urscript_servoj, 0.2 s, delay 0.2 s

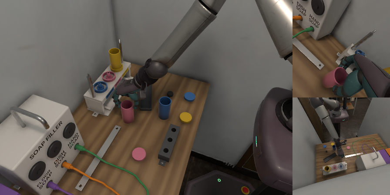R joints 35 64 33 100 34 -13 -73, 598 -35 96, 0 0 -100, 98 18 0, 52, tips 15 12 124, 24 79 125, 6 79 125, -10 40 66, -22 39 59. Torso joints 819. Base. Camera 309 440 735, 27 -63 -73, -92 -39 0
servoj([0.6099, 1.1108, 0.5723, 1.7381, 0.5934, -0.2303, -1.2751])
rq_move(117)
set_thumb([0.015, 0.012, 0.124])
set_index([0.024, 0.079, 0.125])
set_middle([0.006, 0.079, 0.125])
set_ring([-0.010, 0.040, 0.066])
set_little([-0.022, 0.039, 0.059])
set_torso([0.819])
set_base([0.000, 0.000, 0.0000])

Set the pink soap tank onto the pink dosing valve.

servoj([0.6139, 1.1301, 0.5785, 1.7315, 0.5824, -0.2405, -1.2767])
rq_move(136)
set_thumb([0.015, 0.016, 0.124])
set_index([0.024, 0.072, 0.125])
set_middle([0.006, 0.076, 0.125])
set_little([-0.021, 0.039, 0.059])
